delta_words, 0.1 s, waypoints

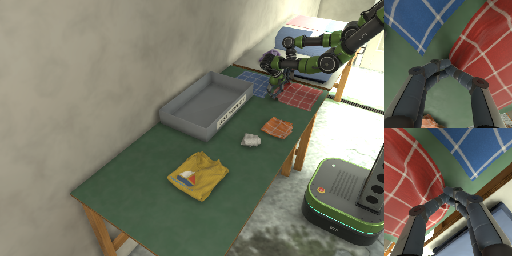R 573 979 1686, -4 100 3, -21 -4 98, 0, tips 0 -5 145, 12 0 146, -12 3 147. L 451 979 1514, -4 100 2, 100 3 8, 0, tips 0 4 142, 12 -4 144, -12 -4 144. Base. Camera 1004, -3 62 78, 100 4 0

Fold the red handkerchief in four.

R right 6 up 19 near 5 tipaway 3 ccw 1 tipleft 4t500512494i500490495m500488495 L right 6 up 20 near 4 tipaway 3 cw 1 tipleft 4t500495498i500505498m500505498 B500500500
